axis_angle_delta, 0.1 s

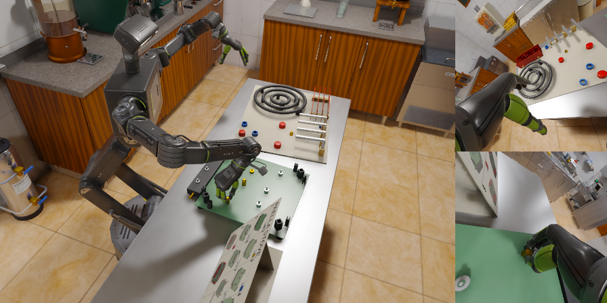R 430 -409 948, -1 0 -100, -80 -60 0, 4, tips 16 34 123, 25 58 127, 6 48 122, -10 43 56, -22 42 51. L 437 275 1168, 0 0 -100, -100 0 0, 96, tips 15 12 123, 21 -106 124, 4 -106 125, -13 -107 122, -28 -104 102. Base. Camera 425 -1293 1948, 0 76 -65, 100 3 3

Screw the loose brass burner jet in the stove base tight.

right position: 0.0 0.0 -0.1; rotation: 0.00 0.02 1.00 2.0; gripper: 0.0; thumb: 0.0 0.6 -0.2; index: -0.1 -0.7 -0.2; middle: 0.1 0.1 0.1; ring: 0.0 0.0 0.0; little: 0.1 0.0 0.1
left position: 0.0 0.0 0.0; rotation: 0.86 -0.47 0.19 0.1
base: 0.0 0.0 0.0
